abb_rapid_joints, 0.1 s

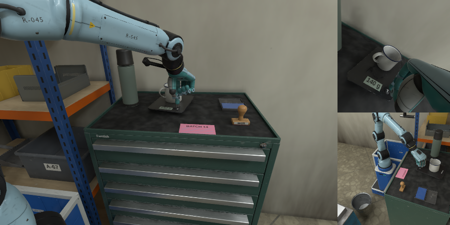R joints -57 -11 19 97 17 41 -28, 516 509 57, 0 0 -100, 26 97 0, 0, tips 25 53 96, 20 57 148, 7 52 89, -12 48 79, -26 46 71. Camera 594 -174 324, -16 89 -42, 99 15 -4
MoveAbsJ [-56.8,-10.5,18.6,96.6,16.9,41.0,-27.7], vmax, fine, tool0;
g_MoveTo 0.0;
Set_thumb [25.1,52.5,95.5];
Set_index [20.4,57.0,148.2];
Set_middle [7.3,51.7,88.6];
Set_ring [-11.6,47.6,78.6];
Set_little [-26.2,46.4,71.3];

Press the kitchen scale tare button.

MoveAbsJ [-56.8,-10.8,20.1,98.2,17.8,38.3,-28.9], vmax, fine, tool0;
Set_thumb [25.7,52.9,95.9];
Set_index [20.3,56.6,148.0];
Set_middle [7.4,51.7,88.5];
Set_ring [-11.6,47.6,78.5];
Set_little [-26.5,46.4,71.4];
